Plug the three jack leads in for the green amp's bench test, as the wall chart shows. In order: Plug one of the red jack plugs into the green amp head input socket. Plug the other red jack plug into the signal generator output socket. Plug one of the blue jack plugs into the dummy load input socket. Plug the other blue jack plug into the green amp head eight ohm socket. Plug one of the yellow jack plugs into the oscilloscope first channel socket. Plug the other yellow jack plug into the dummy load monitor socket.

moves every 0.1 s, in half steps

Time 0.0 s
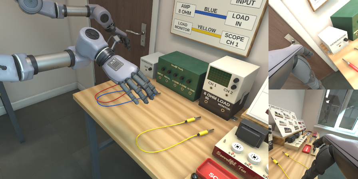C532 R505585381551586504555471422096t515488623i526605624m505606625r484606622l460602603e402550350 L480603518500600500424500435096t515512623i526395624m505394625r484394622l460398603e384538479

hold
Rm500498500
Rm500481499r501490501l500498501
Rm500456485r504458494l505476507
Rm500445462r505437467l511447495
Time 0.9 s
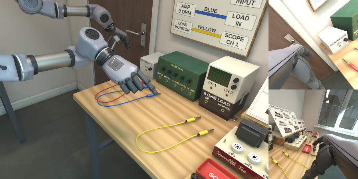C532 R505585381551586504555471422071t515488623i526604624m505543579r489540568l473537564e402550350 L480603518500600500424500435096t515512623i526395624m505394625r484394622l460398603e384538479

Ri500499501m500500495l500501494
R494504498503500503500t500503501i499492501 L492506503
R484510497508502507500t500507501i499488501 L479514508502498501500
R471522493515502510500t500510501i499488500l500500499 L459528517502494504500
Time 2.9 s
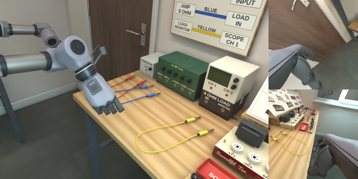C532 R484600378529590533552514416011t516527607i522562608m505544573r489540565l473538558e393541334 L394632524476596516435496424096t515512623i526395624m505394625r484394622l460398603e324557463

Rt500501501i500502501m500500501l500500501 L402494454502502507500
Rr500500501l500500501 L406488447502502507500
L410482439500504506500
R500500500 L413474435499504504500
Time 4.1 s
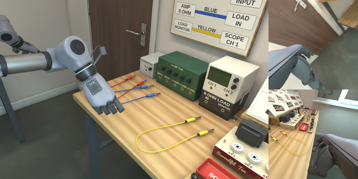C532 R484600378529590533552514416012t515527609i523565610m505544575r489540566l473537560e393541335 L357619497470594516432491427096t515512623i526395624m505394625r484394622l460398603e286538439

hold
hold
B505504500
B513509500
B521516500
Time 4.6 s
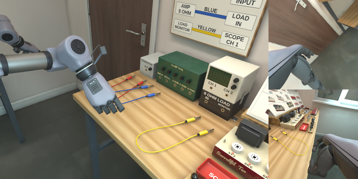C532 R485600380529590533552514416012t515527609i523565610m505544575r489540566l473537560e393541337 L357620499470594516432491427096t515512623i526395624m505394625r484394622l460398603e287538441

B529522500
B537528500
B544533500
B549537500
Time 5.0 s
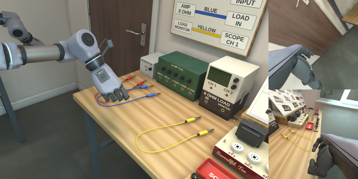C532 R489600398529590533552514416012t515527609i523565610m505544575r489540566l473537560e397541355 L361620517470594516432491427096t515512623i526395624m505394625r484394622l460398603e291538459

B551539500
B555541500
B555542500
B555542500
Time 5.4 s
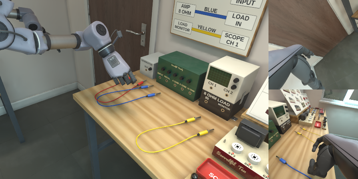C532 R495600426529590533552514416012t515527609i523565610m505544575r489540566l473537560e403541383 L368619545470594517432491427096t515512623i526395624m505394625r484394622l460398603e297538487

B555541500
B553539500
B548536500
B542532500
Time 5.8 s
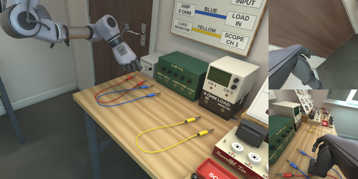C532 R501600453529590533552514416012t515527609i523565610m505544575r489540566l473537560e409541410 L374619572470594517432491427096t515512623i526395624m505394625r484394622l460398603e303538514

B536528500
L501500498 B528522500
B521516500
B513509500
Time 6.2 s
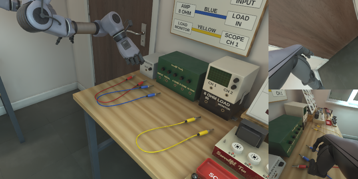C532 R504600469529590533552514416012t515527609i523565610m505544575r489540566l473537560e413541425 L377619588470594516432491427096t515512623i526395624m505394625r484394622l460398603e306538529

hold
hold
hold
hold
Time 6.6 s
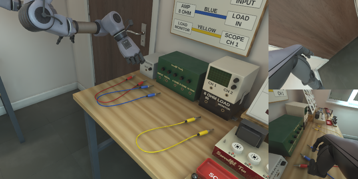C532 R504600470529590533552514416012t515527609i523565610m505544575r489540566l473537560e413541427 L377620589470594516432491427096t515512623i526395624m505394625r484394622l460398603e306538531

hold
hold
hold
R500506500 L500506500
R500518500e500518500 L500518500e500518500
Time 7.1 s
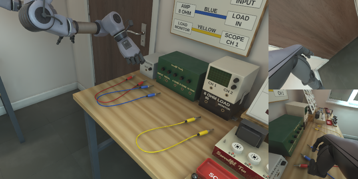C532 R504601470529590533552514416012t515527609i523565610m505544575r489540566l473537560e413541427 L377620589470594516432491427096t515512623i526395624m505394625r484394622l460398603e307539531

R500534500e500536500 L500534500e500536500
R500548500e499546502 L500548500e500546500
R500554500e498546506 L500554500e503546500
R500550500e497546503 L500550500e502544501
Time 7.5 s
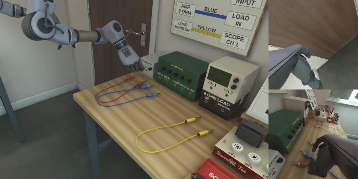C532 R504612470529590533552514416012t515527609i523565610m505544575r489540566l473537560e413550428 L377631589470594516432491427096t515512623i526395624m505394625r484394622l460398603e307547531

R500542500e500542500 L500542500e500542500
R500540500e501542498 L500540500e500542500
R500542500e500542500 L500542500e500542500
R500540500e500542500 L500540500e500542500
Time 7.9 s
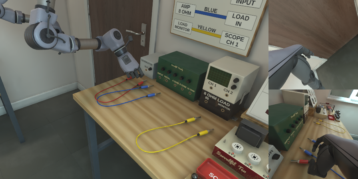C532 R505620470529590533552514416012t515527609i523565610m505544575r489540566l473537560e413559428 L377640589470594516432491427096t515512623i526395624m505394625r484394622l460398603e307556531

R500534500e501540496 L500534500e497540500
R500518500e504530493 L500520500e494530500
R500506500 L500506500
hold
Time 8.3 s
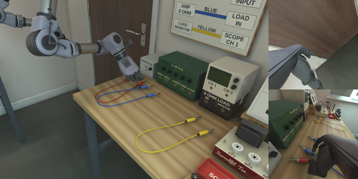C532 R504624470529590533552514416012t515527609i523565610m505544575r489540566l473537560e413565427 L377643589470594516432491427096t515512623i526395624m505394625r484394622l460398603e306562531

hold
hold
R502502501
R506508505
R509518511
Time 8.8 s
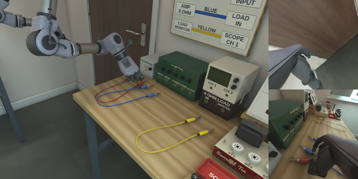C532 R505624471529590533552514416012t515527609i523565610m505544575r489540566l473537560e413565427 L377643589470594516432491427096t515512623i526395624m505394625r484394622l460398603e306562531

R514530518
R517540520
R514546515
R509546508t500503500i500498500
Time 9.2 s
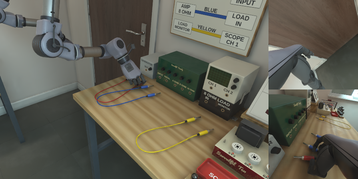C532 R508632474529590533552514416012t515527609i523565610m505544575r489540566l473537560e414570435 L377643589470594517432491427096t515512623i526395624m505394625r484394622l460398603e307562531

R503536503t500506500i500495500
R500524500i500496500
R497522497i500497502
Ri500498503
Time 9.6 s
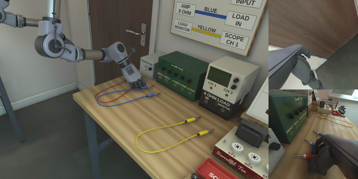C532 R509636475530590532552513416003t516532609i522557608m505544574r489540566l473537560e414571438 L377643589470594516432491427096t515512623i526395624m505394625r484394622l460398603e307562531

Rt500500499i500499500m500500499
Rt501507497i500494497m500500497r500500497l500500498
R494510498t501513494i499490494m500500497
Rm500500497r500500497l500500497
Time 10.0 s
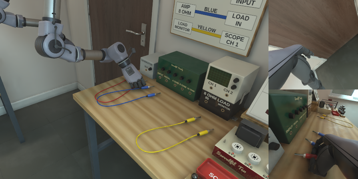C532 R509636475529590532552513416002t515532608i522555609m505543571r489540564l473538558e414572438 L377643589470594516432491427096t515512623i526395624m505394625r484394622l460398603e307562531

Rt502513494i499489494m500500497r500500497
Rm500500497l500500498
Rm500500497r500500497l500500498
R497504497m500500497r500501497l500500498
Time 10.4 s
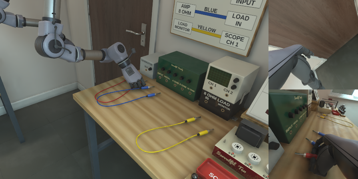C532 R509637475529590532552513416001t515533608i522555609m505543567r489540560l473538555e414571438 L377643589470594516432491427096t515512623i526395624m505394625r484394622l460398603e307562531

R497492497
R500476494m500500497r500501497l500501498
R513458488500502500500t501510496i499491494m500501498l500501498
R533454478500504500500t501506498i499494497m500501498r500501498l500501498
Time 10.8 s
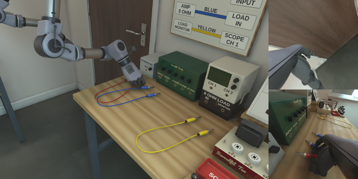C532 R509632473529590532551514415001t515533608i522555610m505543564r488542557l473538553e416570435 L377643589470594516432491427096t515512623i526395624m505394625r484394622l460398603e306562531

R553470467500506500500t501505498i499495497m500501499
R563488465500508500500m500501499r500501499l500501499
R551498481
R530498499l500501499
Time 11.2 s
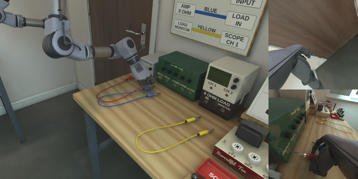C532 R521628467530590531548514413002t515533608i522556610m505545563r488543556l472539551e428567429 L377643589470594516432491427096t515512623i526395624m505394625r484394622l460398603e306562531

R510500506
hold
hold
hold
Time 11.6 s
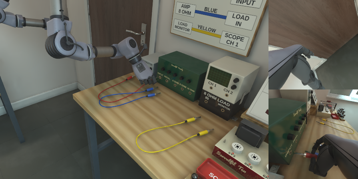C532 R522628468530590531548514413002t515533608i522556610m505545563r488543555l472540551e429568430 L377643589470594516432491427096t515512623i526395624m505394625r484394622l460398603e306562531

hold
hold
hold
R507506504
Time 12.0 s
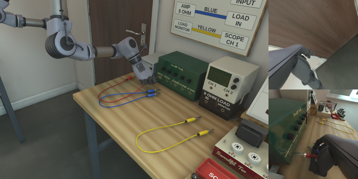C532 R522628468530590531548514413002t515533608i522556610m505545563r488543555l472540551e429568430 L377643589470594516432491427096t515512623i526395624m505394625r484394622l460398603e307562531

R513510509501502498500
R514506512
R511502512
R509500508
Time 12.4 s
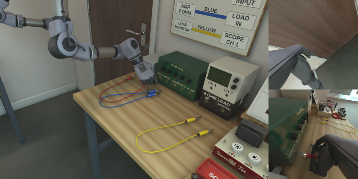C532 R525630470531590531547514413002t515533608i522556610m505545563r488543555l472540551e430569433 L377643589470594516432491427096t515512623i526395624m505394625r484394622l460398603e307562531

R509500508
R508498507
R506496505
R505494504
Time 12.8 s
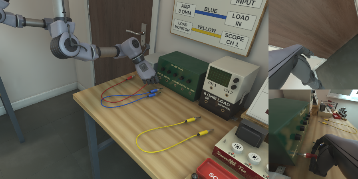C532 R526629472531590531547514413002t515533608i522556610m505545563r488543555l472540551e431570435 L377643589470594516432491427096t515512623i526395624m505394625r484394622l460398603e307562531

R505494504
R505494504
R505496504
hold
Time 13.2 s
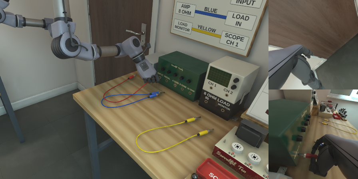C532 R527628472531590531547514413002t515533608i522556610m505545563r488543555l472540551e432570435 L377643589470594516432491427096t515512623i526395624m505394625r484394622l460398603e306562531

Rt502506498i499494496
Rt502507497i499493495
Rt502508497i499492495
Rt502510496i499491494
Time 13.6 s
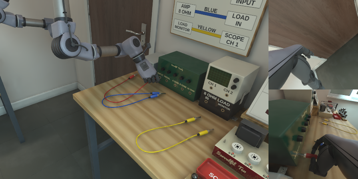C532 R527628472531590531547514413002t514533608i522556610m505545563r488543555l472540551e432570435 L377643589470594516432491427096t515512623i526395624m505394625r484394622l460398603e306562531

R505498504t503514493i499487491m500500501r500500501
R511498509501502498500t505521489i499481486
R514498515503502497500
R517498517t506521489i499480485m500500499
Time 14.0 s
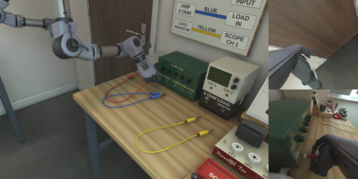C532 R528628473532589532546514413002t514534608i522556610m505545564r488543556l472540551e432571437 L377643589470594516432491427096t515512623i526395624m505394625r484394622l460398603e306562531

R517496517503502497500
R518494519r500500499
R520494520504502495500
R523492523505502494500
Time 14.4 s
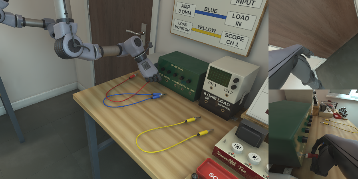C532 R530628475534589532545515412000t511535608i522556610m505545562r488543556l472540551e433572439 L377643589470594516432491427096t515512623i526395624m505394625r484394622l460398603e306562531

R523490525505502494500
R526490528505502494500
R524490527i498478483
R521492521501498498500t507520489i498479484
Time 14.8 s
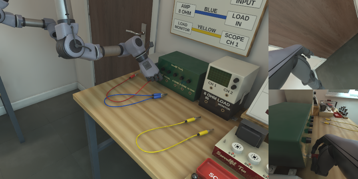C532 R532628477536587533544516411000t511536607i522557611m505545562r488543555l472540551e434573442 L377643588470594516432491427096t515512623i526395624m505394625r484394622l460398603e307562531

R518492516499496502500
hold
R512494513
hold
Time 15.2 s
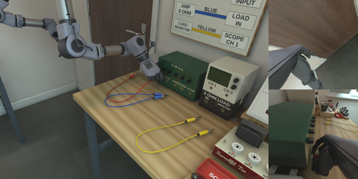C532 R533628478535588533545515412000t509536607i522557611m505545562r488543555l472540551e436573443 L377643589470594516432491427096t515512623i526395624m505394625r484394622l460398603e307562531

hold
R511494512
hold
hold
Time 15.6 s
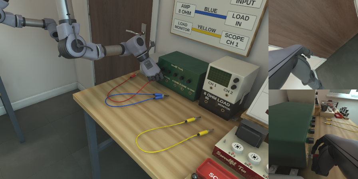C532 R533628478535588533545515412000t509536607i522557611m505545562r488543555l472540551e436574443 L377643589470594516432491427096t515512623i526395624m505394625r484394622l460398603e307562531

hold
hold
hold
hold
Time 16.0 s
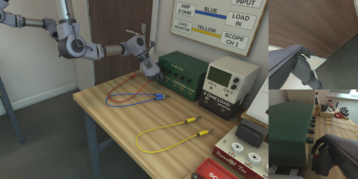C532 R533628478535588533545515412000t509536607i522557611m505545562r488543555l472540551e436574443 L377643589470594516432491427096t515512623i526395624m505394625r484394622l460398603e307562531

hold
Rt510519489
hold
hold
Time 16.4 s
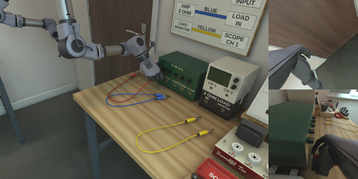C532 R533628478535588533545515412000t509536607i522557611m505545562r488543555l472540551e436574443 L377643589470594516432491427096t515512623i526395624m505394625r484394622l460398603e306562531

hold
hold
hold
hold
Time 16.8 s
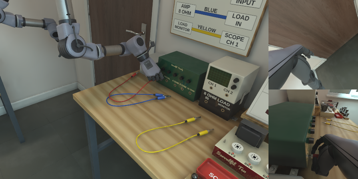C532 R533628478535588533545515412000t509536607i522557611m505545562r488543555l472540551e436574443 L377643589470594516432491427096t515512623i526395624m505394625r484394622l460398603e306562531

hold
hold
hold
hold
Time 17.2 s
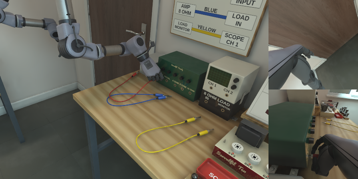C532 R533628478535588533545515412000t509536607i522557611m505545562r488543555l472540551e436574443 L377643589470594516432491427096t515512623i526395624m505394625r484394622l460398603e307562531

hold
hold
hold
hold
